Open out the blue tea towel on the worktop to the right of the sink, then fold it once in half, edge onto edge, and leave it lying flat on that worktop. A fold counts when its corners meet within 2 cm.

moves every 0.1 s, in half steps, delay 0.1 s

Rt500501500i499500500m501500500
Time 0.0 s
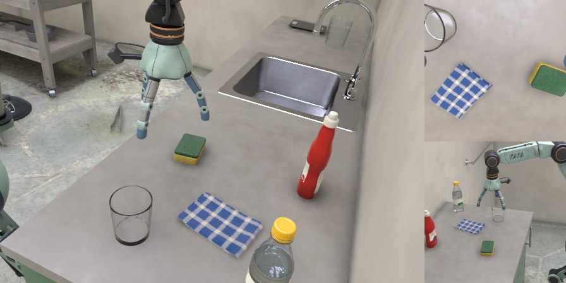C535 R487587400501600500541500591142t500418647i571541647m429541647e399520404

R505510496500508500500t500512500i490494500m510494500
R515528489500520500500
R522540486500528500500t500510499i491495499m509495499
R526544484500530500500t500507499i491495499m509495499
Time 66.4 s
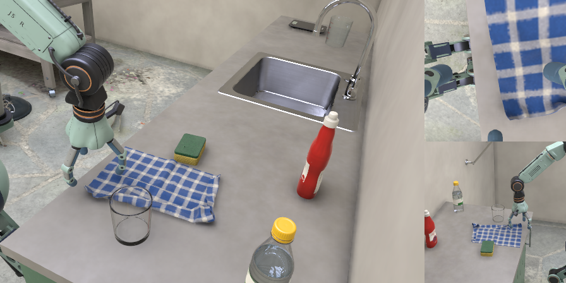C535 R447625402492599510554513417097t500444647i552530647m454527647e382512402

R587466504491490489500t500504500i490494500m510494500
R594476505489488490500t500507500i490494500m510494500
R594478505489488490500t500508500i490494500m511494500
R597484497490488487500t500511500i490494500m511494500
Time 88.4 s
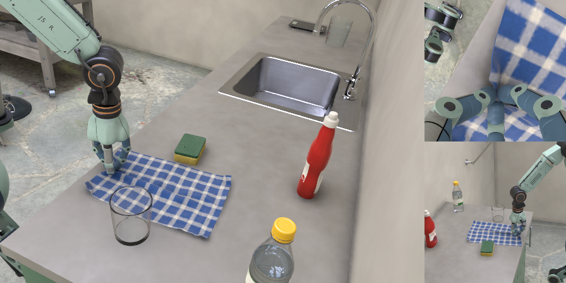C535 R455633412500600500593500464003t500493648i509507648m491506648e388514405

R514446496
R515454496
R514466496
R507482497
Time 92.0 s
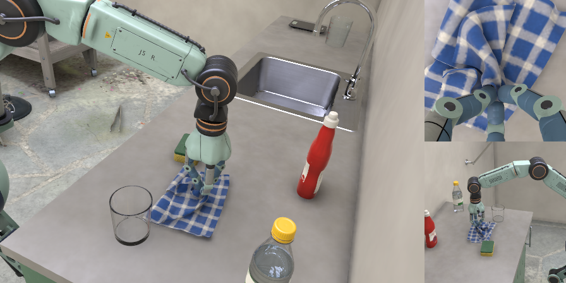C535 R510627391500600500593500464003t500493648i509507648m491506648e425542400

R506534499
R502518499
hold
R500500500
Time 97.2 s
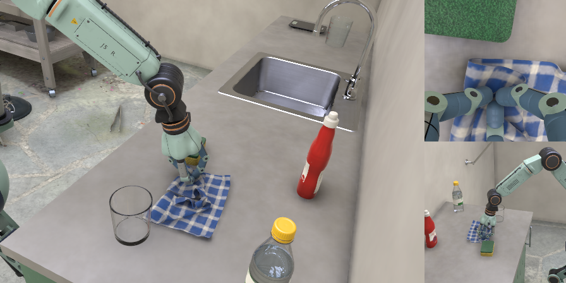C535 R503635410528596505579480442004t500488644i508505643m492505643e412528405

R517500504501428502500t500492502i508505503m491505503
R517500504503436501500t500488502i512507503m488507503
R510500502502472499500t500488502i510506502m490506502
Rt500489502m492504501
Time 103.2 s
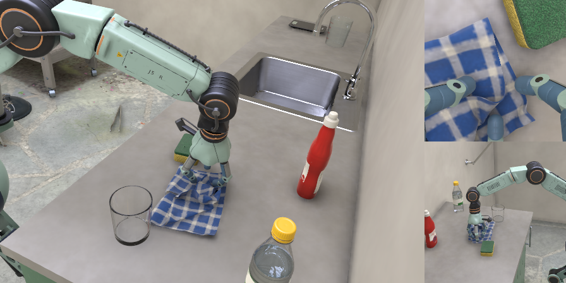C535 R512635411499597523591491540046t500469647i527516647m474515646e430547402

R499504503501502502500t500494499i505503499m493504501
R501504506500510500500t500488499i509505500m487507501
R502504510499516498500t500488499m485508501
R501504508t500492500i505503500m485508501
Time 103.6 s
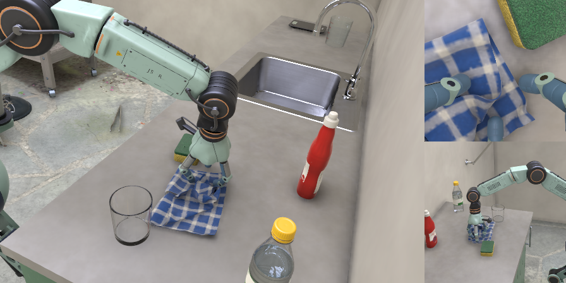C535 R512635412501597522593491535058t500461646i532519647m471517645e429547402

R502504504501504502500t500498500m487506501
Rt500502501m489505502
Rt500502500i496498499m501499501
Rt500505499i491495498m508495499
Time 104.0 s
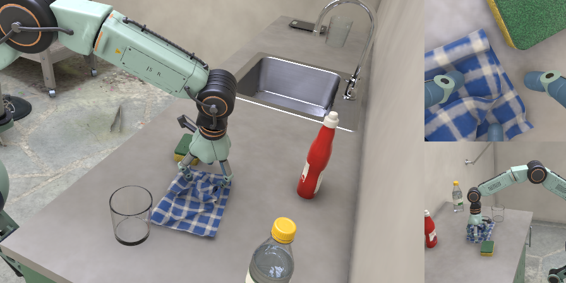C535 R512634413502598522594491532068t500458646i536520647m463522646e429546403

Rt500505499i491495498m510494499
R500504504500506500500t500501500i498499500m504497500
R501500508502510499500t500493501i509505502m492504502
R501500508502506499500t500488501i516509502m485508502
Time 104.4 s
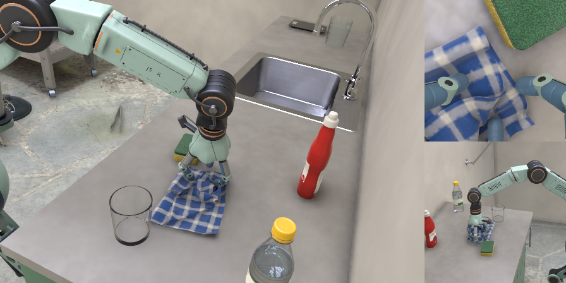C535 R513635413503598522595490529055t500461646i529517645m471517645e428545403

R502502504500502500500m485509502
Rt500494500m485508501
Rm486507501
Rm486507500
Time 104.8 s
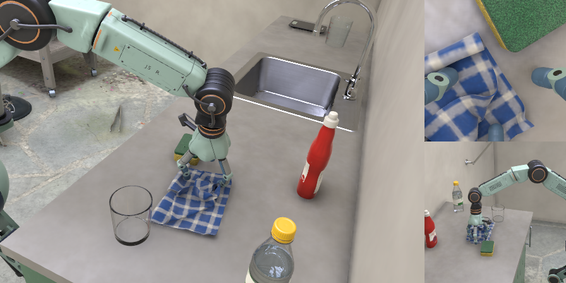C535 R513634414504597522596490528080t500450647i543525647m462523646e428545403

hold
R502504504501502502500t500490500i509505500m479511499
R503504507501506502500m478510499
R503504507501506502500t500492500m480509498
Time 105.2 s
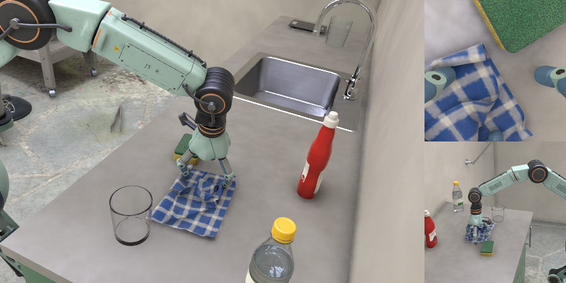C535 R513634414504598522596490526096t500444647i547527647m450530646e428545403

Rm486505498
Rm492502499
Rm498499501
Rm498500501
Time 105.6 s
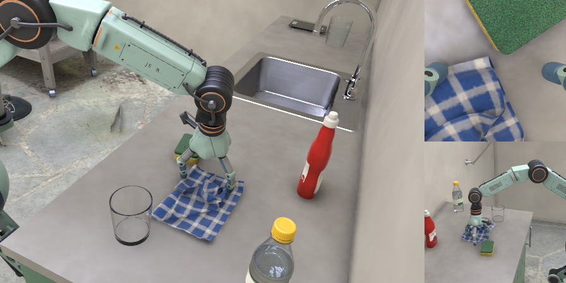C535 R513634415505598521596490525114t500440647i552530647m436537644e428544404

Rt500505500i496498500m508495503
R503492497t500509500i491495500m515491503
R508472492503498501500m515491503
R516470482503496501500
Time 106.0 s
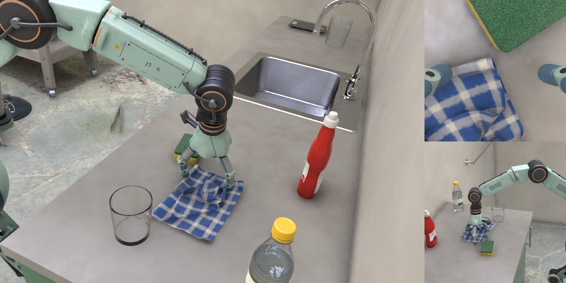C535 R514633414505598521596490525099t500446647i547527647m445532647e428544404

R524486470501492502500t500503500i496498500m506497500
R521500473t500495500i495497500m502499499
R510504489t500505500m507496499
R502500499500498500500t500508500i496498500m509495499
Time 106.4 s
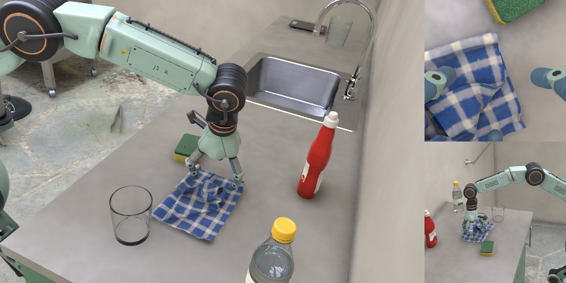C535 R518630409503597522595491528088t500447647i541524647m452527647e431549402

Rt500511500i496497500m510495500
Rt500501500m501499500
Rt500504499i491495498m506497499
Rt500501500i499500500m501499500
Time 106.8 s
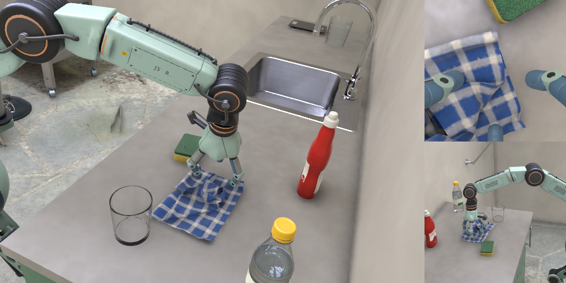C535 R518630409503597522595491529073t500455647i537521647m460523647e431549402

Rt500505499i496498499m506497499
Rt500501500i501500500m501499500
Rt500504499i496497499m506497499
Rt500500501i502501501m501500501
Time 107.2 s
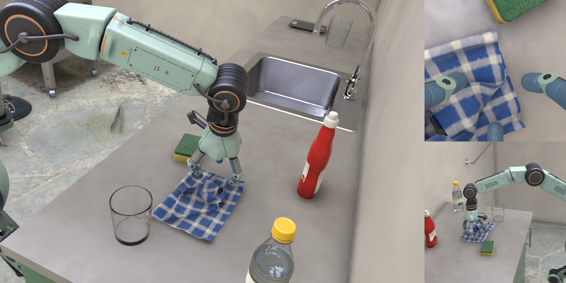C535 R518630410503597522595491529064t500459646i533519646m464521646e431549402

hold
hold
R500510500m499500500
R500522500
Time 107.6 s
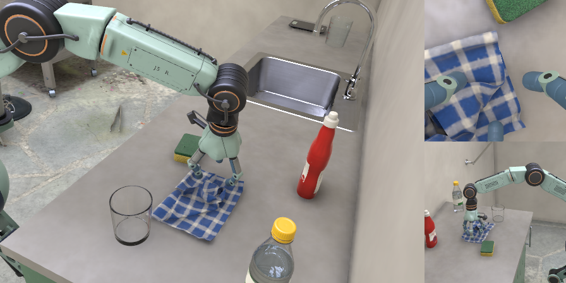C535 R518630410503597522595490529065t500459647i535520647m465521647e431549402

R500526500
R500522500
R500514500
hold
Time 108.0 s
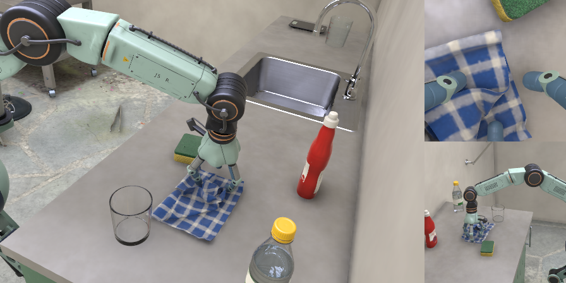C535 R518634409503597522595490529065t500459647i535520647m466520646e432551402

hold
R501504506500504500500t500495500i505503500m494503501
R502504510500506500500t500489499i509505499m488506500
R501504508t500488499m487507500
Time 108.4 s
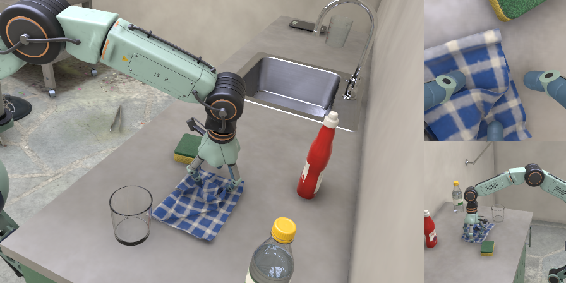C535 R518634410504598522596490527069t500457647i537521647m464520646e432550402

Rm487507500
Rt500499500i502502500m489506500
Rm490505501
Rt500502501
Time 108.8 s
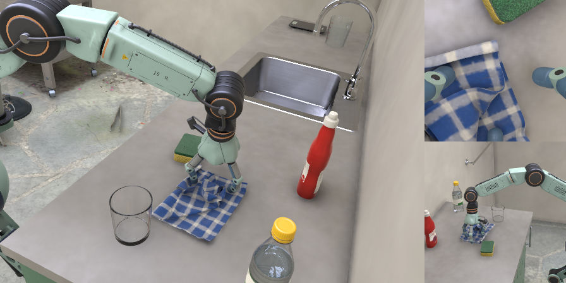C535 R518634411505598521596490527086t500448646i543525646m456526646e431550402

hold
Rt500501500m494503501
Rm495502501
R502500499t500507500i494496500m504497501
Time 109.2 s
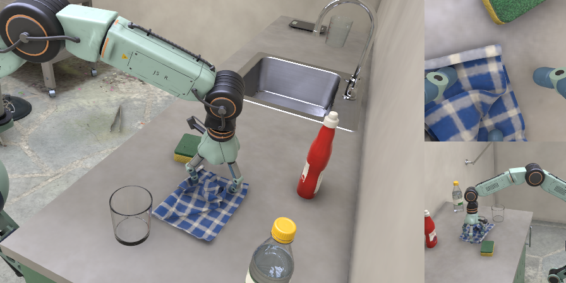C535 R518634411505598521596489527087t500450647i544525646m454527646e431550402

R502482499t500512500i490494500m510494501
R498458496501502502500t500512500i490494500m510494500
R486438482494506502500t500512500i490494500m510494500
R473434468485512506500t500512500i490494500m511494499
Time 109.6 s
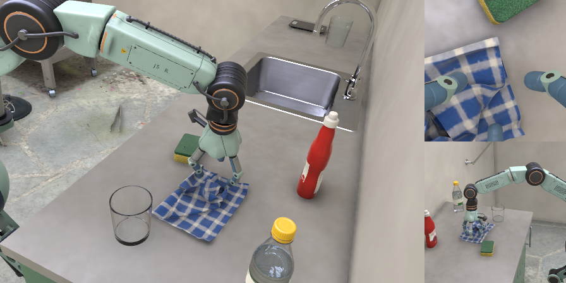C535 R518628410504598521596490525065t500461647i535520647m462522647e430548402

R464442457479516507500t500512500i490494500m511494500
R460454452476518506500t500512500i490494500m511494500
R464464457478516505500t500505500i490494500m511494500
R473472468483512505500t500505500i496497500m510494500
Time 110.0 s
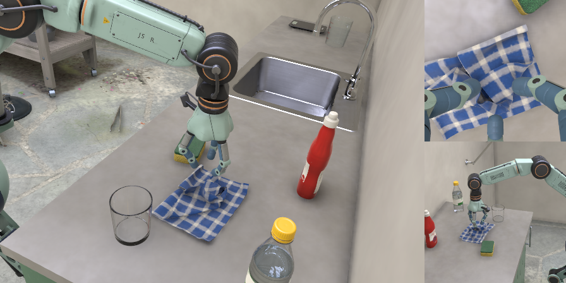C535 R510616400502600505599497514037t500476647i523513647m475515647e424540402

R487486484t500504500i495497500m505497500
R497498497498502501500t500501499i499499499m501499499
R500502500t500504499i493496498m505497498
Rt500501500i499500500m501499500
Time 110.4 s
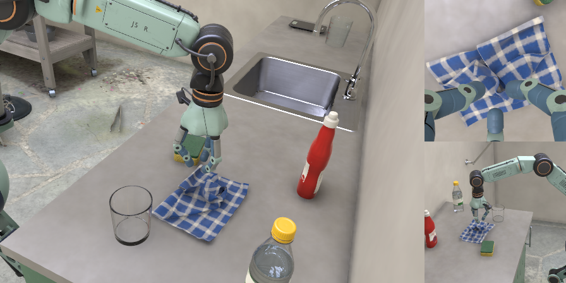C535 R507613397500600500599500510026t500480646i518510646m481511646e421536402

R501506502502500499500t500504499i496498499m505497499
R504526505508506492500t500501500i499500500m501500500
R507548506517512484500t500504499i495497498m505497498
R507566510526514480500t500501500i499500500m501499500
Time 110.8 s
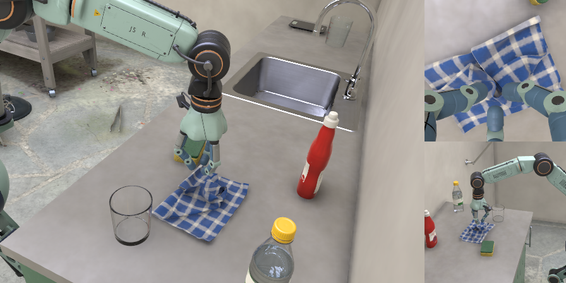C535 R508618398504600504600495507018t500483646i514508645m485509646e420536402

R507572510526516480500t500504499i495497498m505497498
R505560507518512486500t500500501i500500501m500500501
R503544503508506492500t500498501i503501502m498501502
R500534500503502497500i504502502m497502502
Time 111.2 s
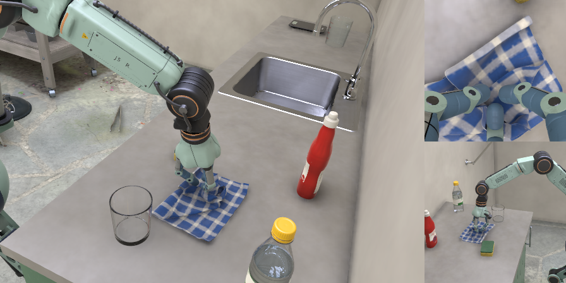C535 R509631400517597518598483496012t500485646i512507645m488507645e419535399

R500524500
R500512500
hold
hold
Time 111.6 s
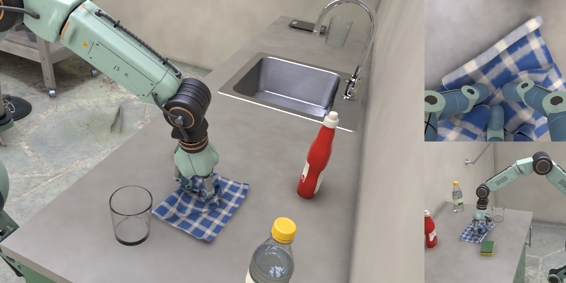C535 R509635400519596519598482495017t500484646i515508646m486508646e420536398

Rt500498501m498500500
R501504502500492500500t500491501i506504500m492504500
R508504508501466502500t500489501m490505500
R513502510502448504500t500488502i505503500m490505501
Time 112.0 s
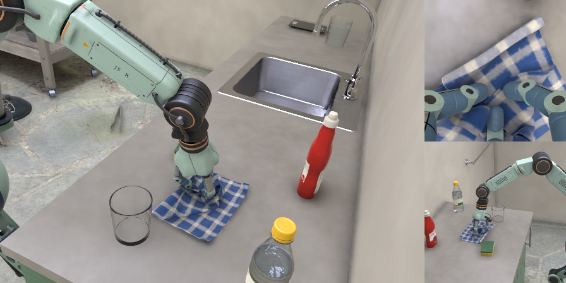C535 R509635400518596520598482501023t500481646i517510646m483510646e420536398

R509504507502464504500t500490502m493504501
R503504503
R500504500500496500500t500497501i498499500m498502501
Rt500503500i494496498m505498499
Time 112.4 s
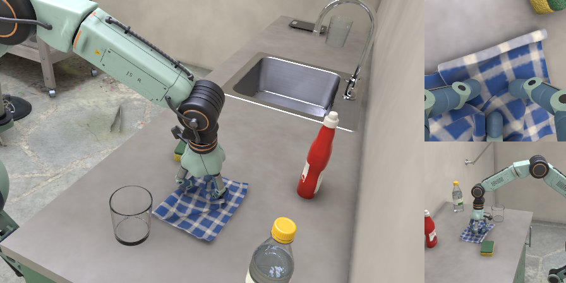C535 R511635401511597523596484521035t500475646i521512647m477513646e424541397

Rt500506498i491495496m509496497
hold
R501504502t500504499m506497498
R505500507500488500500t500500501i501500500m500499500
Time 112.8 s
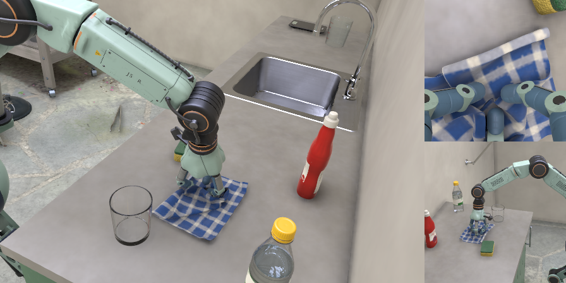C535 R511635401511597524596484522019t500480644i513507643m484510644e424541397

R511498510501472502500t500493502i508505503m493503502
R510500509501476502500t500488502i514508504m488506503
R505500502500490500500t500489502i513508503m489506503
R500502500t500490501
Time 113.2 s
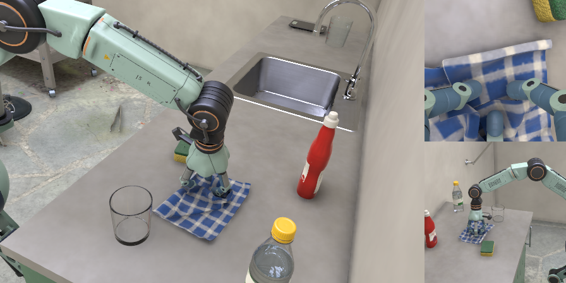C535 R513635403507597525592484535034t500475645i521512646m478512645e427544398

Rt500491501i504502500m495504501
Rm495503501
Rt500493502m495503501
R502502504500494500500t500484501i507504500m487508501
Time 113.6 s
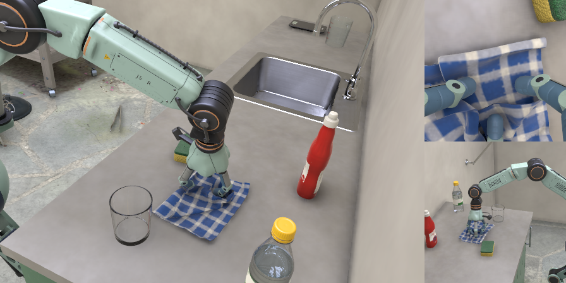C535 R513635403507597525592484536045t500470645i527516646m474515646e427545398

R508502508501486502500t500483501m486508500
R510504509501484502500t500484501m487508500
Rt500489501
Rt500494501i499499500m497502501
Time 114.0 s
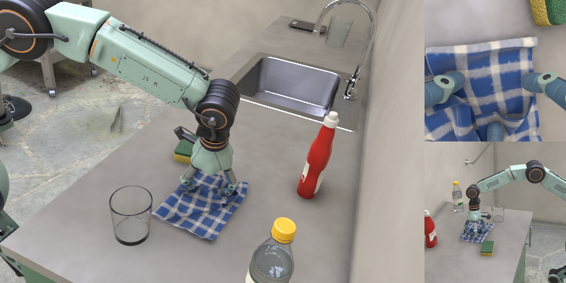C535 R514634404504597525589485544067t500457646i533519646m462522646e429547398

Rt500503500i494496499m506496500
Rt500507500i490494498m511494499
Rt500507499
R503504501500498500500i496498499
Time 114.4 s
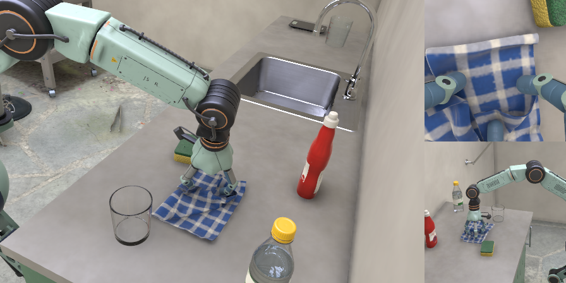C535 R514634404504597525589485544055t500461646i527515645m469518646e429547398

R508502508500492500500t500499500i504502500m498501500
R511500510502490499500t500492501i512507501m491505501
R507500506502494499500t500489502i516509502m487507502
R503502503500498500500t500490501m488506501
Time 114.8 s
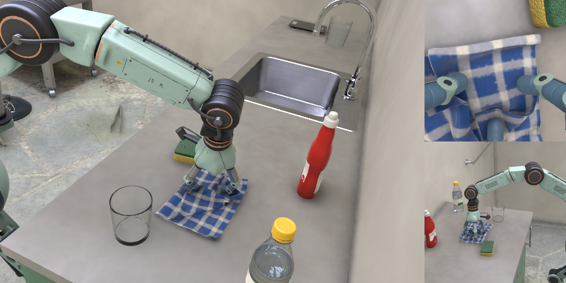C535 R515634406502597526586485549061t500460646i532518646m467519646e431549399

Rt500491501m490505501
R498504501m492505500
Rt500493501i501501500m492505501
Rt500493501
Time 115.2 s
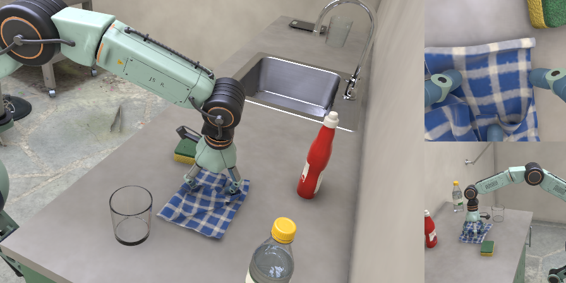C535 R515634406502597525586485549077t500454646i541523647m460523646e431550399

Rm494504501
R500504500t500488500i505503500m489506500
R506504504500496500500t500483499i507504500m485509499
R510504509501492502500t500483499m485509499
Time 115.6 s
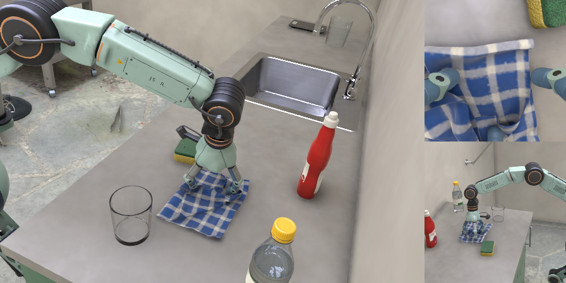C535 R516634406502597525586485550085t500450647i543525647m456525647e431550399

R508504508t500487499
hold
Rt500499500i499499500m497502500
Rt500509501i494497500m507496501
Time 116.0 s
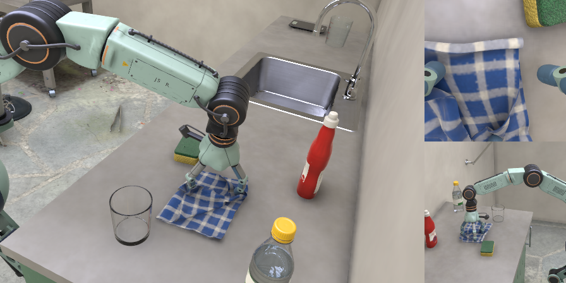C535 R517634407501597525584486552104t500437646i548527647m446531646e432552400

R501504502502498499500t500511501i492495500m510494501
R505504507502496499500t500506501i497498500m507496501
R509504511501494502500t500496500i507504500m498501500
R508504509t500491500i513508500m492504500
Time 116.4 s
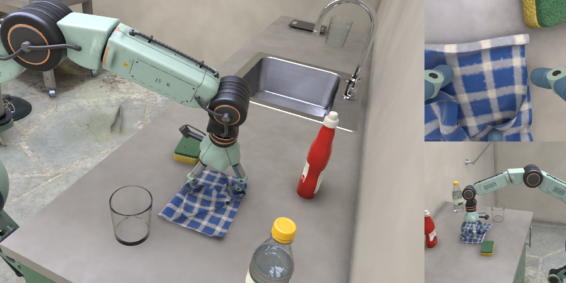C535 R518634408500597526583486554089t500445647i542524647m453527647e433552400

Rt500491500i512507500m491505500
Rt500493500m491505500
Rt500494499m492504499
Rm493503499
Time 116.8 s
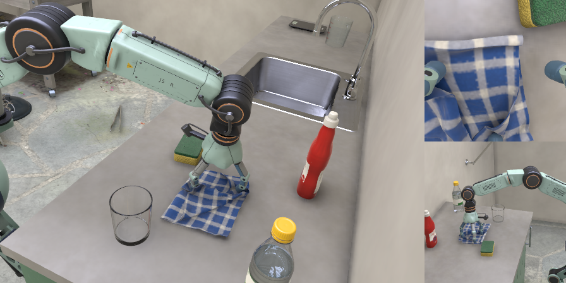C535 R518634409500597525582486555109t500437647i555532647m447531647e434554401

Rt500495499i501501500m493503499
R505504502500498500500t500487498i508505499m486507498
R510502509501496502500t500485498i508504500m484508498
R508502509501496502500t500486498m486507498
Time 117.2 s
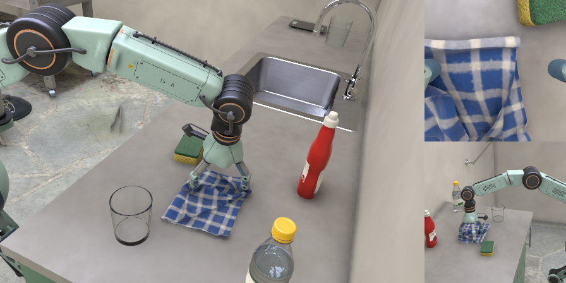C535 R519633410499597525581486556124t500429646i559534647m439535646e434555401

R503504503t500496500i502501500m492504498
Rt500501501m497502499
Rt500503501m500501500
Rt500504502m502500501
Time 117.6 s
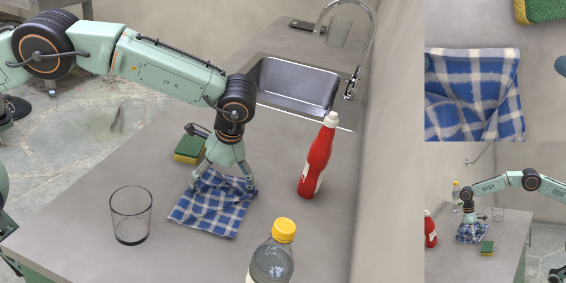C535 R520633410499597525581486558139t500422645i563536647m429540645e435557401

Rt500506502i497499501m506497503
R503502503t500507502i496498501m506496503
R508502508502498499500t500503501i500500501m504498502
R509502511502496499500t500496501i506504500m499501501
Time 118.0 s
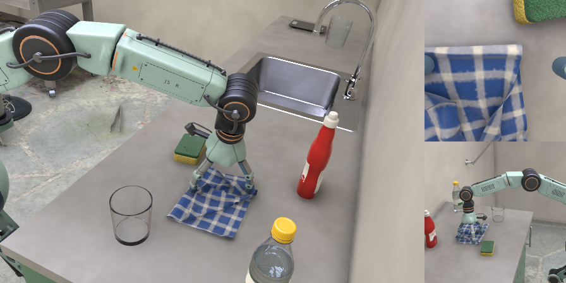C535 R520633411498597525581486558131t500426647i560535648m433538647e436557401

R506504508t500492500i510505499m496502500
R503504503i507504499
Rt500495499m497502499
hold
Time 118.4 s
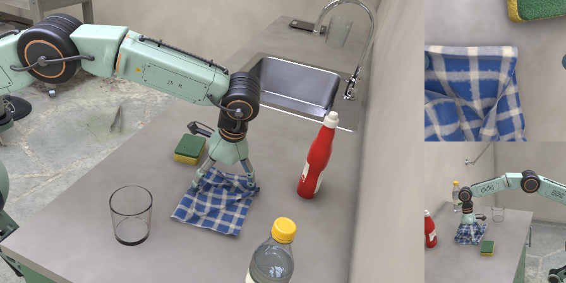C535 R521633412498597525579486559142t500420647i570540647m431539647e437559402

hold
Rt500498499m497502499
hold
R497504499503500501500
